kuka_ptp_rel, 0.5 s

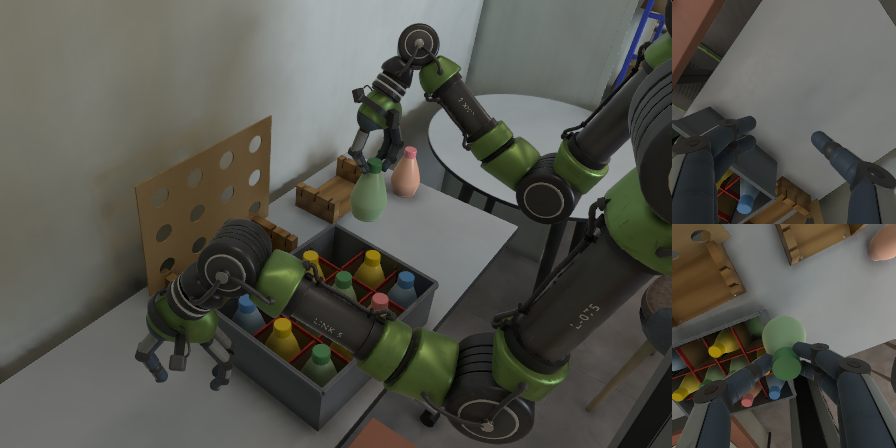R joints 5 13 114 -142 106 -51, 530 -194 266, -1 0 -100, -45 -90 1, 20, tips 0 -19 145, 12 18 146, -12 20 146. L joints 11 9 105 -12 -75 -163, 559 339 186, 0 0 -100, 87 49 0, 60, tips 0 39 146, 12 -38 147, -12 -38 146. Torso joints 676. Base. Camera 170 751 898, 32 -72 -62, -88 -47 8

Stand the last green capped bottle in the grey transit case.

R: PTP_REL {A1 -6.44, A2 2.73, A3 -3.89, A4 -0.48, A5 -1.25, A6 -0.75}
R: GRIP(5.5)
L: PTP_REL {A1 -0.01, A2 -0.03, A3 0.06, A4 -0.01, A5 -0.02, A6 0.00}
L: GRIP(60.1)
